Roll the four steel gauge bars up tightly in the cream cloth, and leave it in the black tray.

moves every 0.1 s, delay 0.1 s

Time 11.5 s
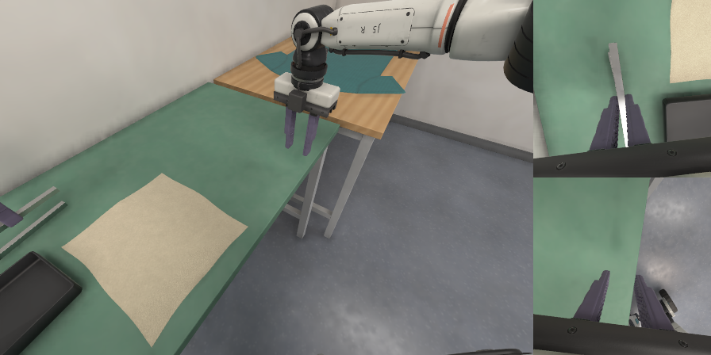C548 R523597361500600500582500443040e573516305 L376601309498600501591502458011e368529233

hold
L500500500500499500500
L500499500
L500499500500500500500
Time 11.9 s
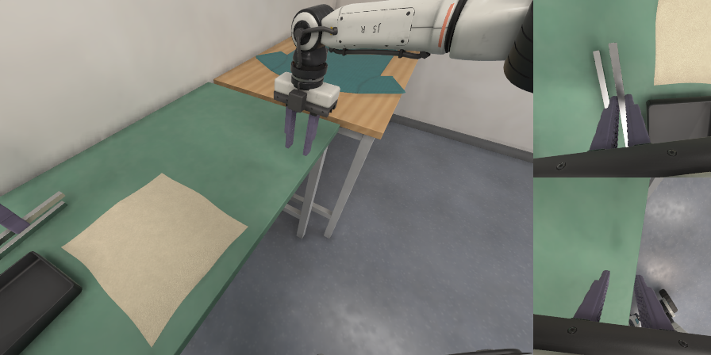C548 R523597361500600500582500443040e573516305 L379601307500600500592500461011e368529233

L500500500
L500507499
L499515498
L499520498
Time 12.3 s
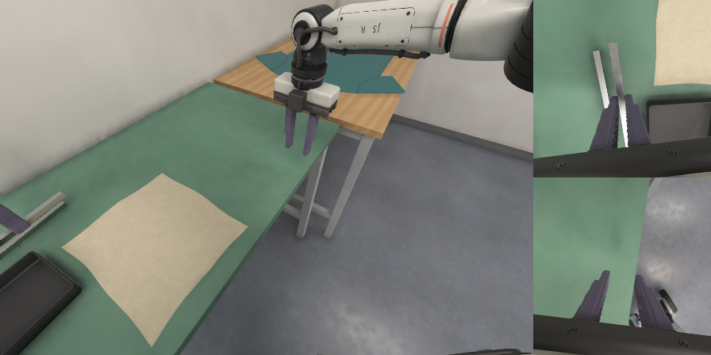C548 R523597361500600500582500443040e573516305 L379603307500600500592500461011e368529233

L499521498
L499519499
L500514499
L500507499
